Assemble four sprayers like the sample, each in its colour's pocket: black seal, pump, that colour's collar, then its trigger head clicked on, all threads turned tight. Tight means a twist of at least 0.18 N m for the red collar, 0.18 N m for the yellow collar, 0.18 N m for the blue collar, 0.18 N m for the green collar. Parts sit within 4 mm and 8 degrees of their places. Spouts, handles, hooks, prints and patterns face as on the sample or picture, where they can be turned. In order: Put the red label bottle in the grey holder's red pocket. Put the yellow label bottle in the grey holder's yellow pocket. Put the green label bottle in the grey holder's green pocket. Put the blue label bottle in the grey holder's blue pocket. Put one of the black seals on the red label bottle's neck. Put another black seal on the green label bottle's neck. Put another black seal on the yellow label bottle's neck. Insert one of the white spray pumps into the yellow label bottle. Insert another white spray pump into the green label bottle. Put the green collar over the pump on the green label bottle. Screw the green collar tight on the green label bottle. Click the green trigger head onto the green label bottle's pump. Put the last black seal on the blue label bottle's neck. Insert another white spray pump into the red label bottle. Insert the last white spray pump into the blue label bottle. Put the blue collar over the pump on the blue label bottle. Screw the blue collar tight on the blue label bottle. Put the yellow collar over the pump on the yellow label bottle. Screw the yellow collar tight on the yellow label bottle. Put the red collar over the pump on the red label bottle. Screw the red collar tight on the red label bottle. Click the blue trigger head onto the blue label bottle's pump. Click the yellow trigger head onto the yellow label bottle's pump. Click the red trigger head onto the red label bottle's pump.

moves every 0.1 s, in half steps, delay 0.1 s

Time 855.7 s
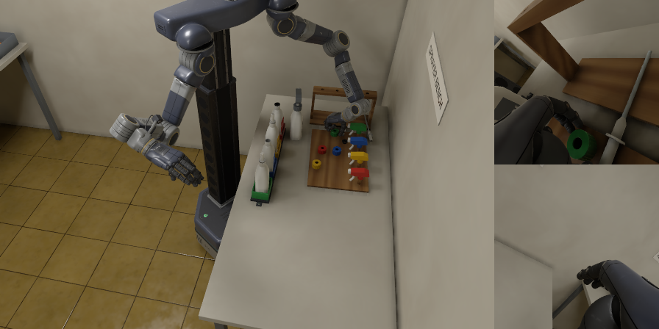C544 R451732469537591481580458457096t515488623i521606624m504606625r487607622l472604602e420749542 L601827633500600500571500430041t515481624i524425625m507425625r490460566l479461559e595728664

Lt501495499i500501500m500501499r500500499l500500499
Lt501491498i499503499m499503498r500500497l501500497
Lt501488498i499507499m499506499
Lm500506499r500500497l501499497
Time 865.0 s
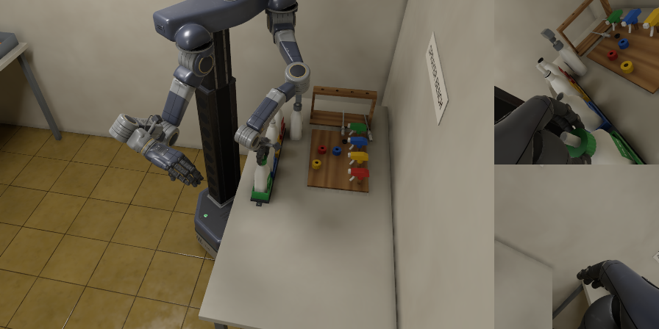C544 R451733469537591481580458457096t515488623i521606624m504606625r487607622l472604602e420749542 L511785543500600501465500406030t515475624i524430625m505430625r490457556l478458551e545712573

Lt502473491i498514496
L500500502t501486497i499507499m500507498
Lt501500500i500500501m500501500
L500502504t500501500i500498500m500498500
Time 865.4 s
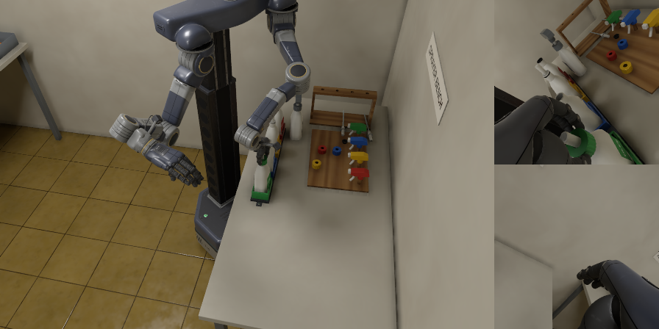C544 R451733469537591481580458457096t515488623i521606624m504606625r487607622l472604602e420749542 L511785543500600500465500406030t515475624i524430625m505430625r490457556l478458551e545712573

Lt500502500i500497500m500497500
L500500502500492500500t500503500i500496500m500496500
L498496502500480500500t500508500i500493500m500493500r500501502l500501501
L498496504498456500500t500507500i500496500m500496500r500503503l501503503e516502503
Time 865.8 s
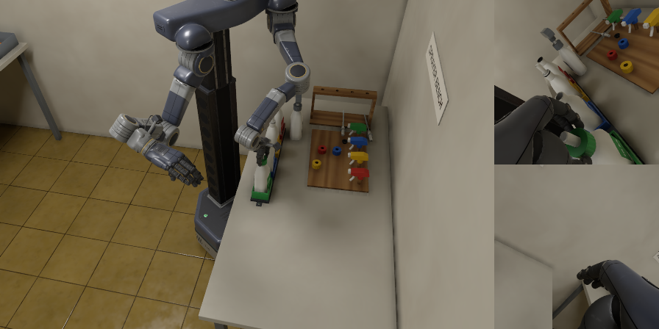C544 R451733469537591481580458457096t515488623i521606624m504606625r487607622l472604602e420749542 L511785543500600500467500406037t515478624i524426626m505426625r490457556l478458551e545712573

L502498504498426500500m501498500r500502506l500501504
L502498502500406502500t500501500r500501504l501501503
L502500504500400502500r500500503l501500505e570524529
L502498504500400500500r500500502
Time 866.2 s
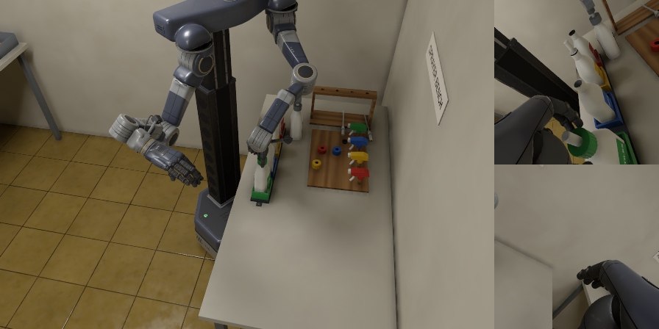C544 R451733469537591481580458457096t515488623i521606624m504606625r487607622l472604602e420749542 L511785543500600500517500402047t515485624i524422626m506422625r490460561l478460555e552715576

L502498504500402500500r500500502l500500504
L500498504500402500500r500500502e580532560
L500498504500400500500r500500502
L500498504500400500500r500500502e571530575
